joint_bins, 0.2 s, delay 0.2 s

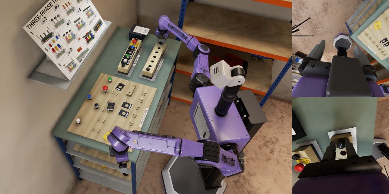R joints 106 118 91 69 -66 -118 -69, 159 -811 87, 1 -12 -99, -86 51 -7, 34. L joints 148 5 24 61 20 -111 55, 564 161 320, 0 0 -100, 0 -100 0, 94. Torso joints 726. Base. Camera 569 610 1397, -13 -58 -81, -98 18 3

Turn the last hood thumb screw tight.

107 122 135 120 138 126 219 42 128 128 128 129 128 128 128 255 128 128 128 128
